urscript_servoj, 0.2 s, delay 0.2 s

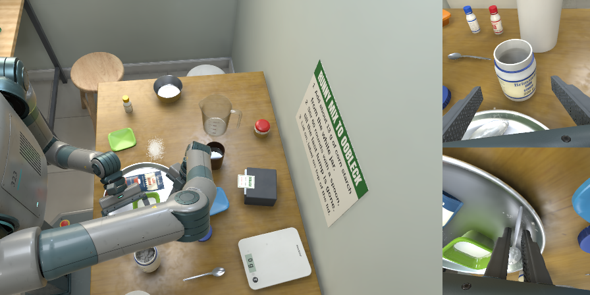R joints 82 -5 -126 75 -66 80 35, 447 4 20, -43 -34 -83, 62 -78 0, 17. L joints -10 8 -36 134 -150 74 149, 334 -100 86, 25 -78 -58, -95 -30 0, 112. Torso joints 748. Base. Camera 470 -450 1237, 14 48 -87, 98 -19 6
servoj([1.4318, -0.0896, -2.1983, 1.3107, -1.1567, 1.3979, 0.6032]) # right
rq_move(221) # right
servoj([-0.1678, 0.1478, -0.6246, 2.3460, -2.6128, 1.2991, 2.6082]) # left
rq_move(31) # left
set_torso([0.748])
set_base([0.000, 0.000, 0.0000])

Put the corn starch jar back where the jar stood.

servoj([1.4451, -0.0856, -2.1928, 1.3246, -1.1482, 1.4045, 0.6102]) # right
servoj([-0.1666, 0.1346, -0.6338, 2.3275, -2.6248, 1.2908, 2.6024]) # left
set_base([0.000, 0.000, -0.0001])
